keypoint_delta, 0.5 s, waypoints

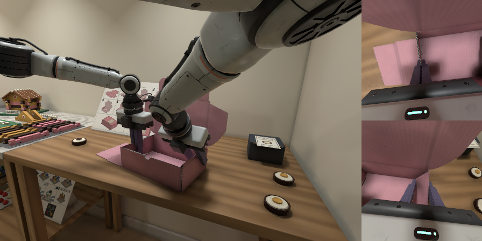R 64 255 524, 36 75 56, 85 0 -53, 38. L -145 285 599, 6 99 9, 85 0 -52, 2. Base. Camera 301, 1 24 97, 100 -4 0

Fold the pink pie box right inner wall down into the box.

R500533482540458519500458544 L501515500495500501503500496 B500500500
